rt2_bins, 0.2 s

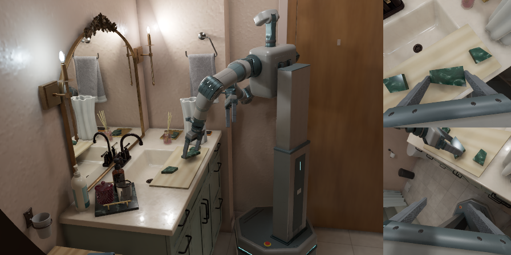R 170 253 185, -35 41 -84, 75 -42 -52, 128. L 249 540 58, 34 4 -94, 14 -99 0, 108. Base. Camera -1256 1882 958, 70 -63 -34, -69 -72 -6

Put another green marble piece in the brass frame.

0 128 128 128 128 128 128 0 128 128 129 128 128 128 59 128 128 128
